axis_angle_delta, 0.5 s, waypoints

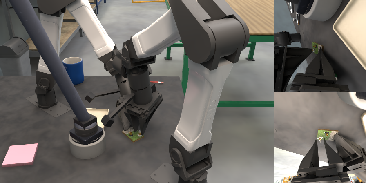R 127 -81 29, 26 2 -97, -9 100 -1, 22. L 127 -25 14, -40 -72 -57, 28 50 -82, 0. Camera -358 -500 505, 66 58 -48, 66 -76 -1

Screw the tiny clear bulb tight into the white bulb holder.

right position: -0.2 -0.5 2.8; rotation: 0.96 -0.29 0.03 0.2
left position: 0.0 -0.1 0.2; rotation: 0.91 -0.40 -0.07 0.3
